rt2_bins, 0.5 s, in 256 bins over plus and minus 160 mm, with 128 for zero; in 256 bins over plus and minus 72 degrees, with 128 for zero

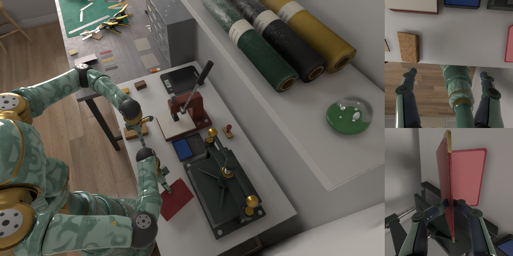R 379 -125 128, 19 -56 -81, -26 77 -59, 0, tips 0 -3 93, 0 3 94. L 353 106 196, 0 0 -100, 0 -100 0, 83, tips 0 50 96, 0 -49 97. Camera 354 -394 967, 22 49 -84, 91 -40 0

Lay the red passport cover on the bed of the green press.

0 108 114 140 107 121 185 255 128 128 128 128 128 128 128 128 128 128 128 128 0 128 128 128 128 128 128
